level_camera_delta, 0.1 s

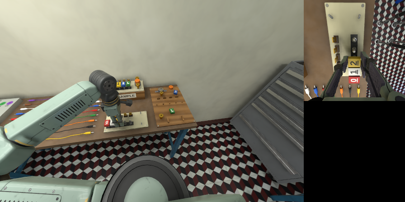R -171 461 292, 0 100 -1, 14 -1 -99, 33. Base. Head -7 47. Camera 516, 0 73 68, 100 0 0

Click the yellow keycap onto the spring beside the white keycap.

R500507500500500500489 B500500500 E500499
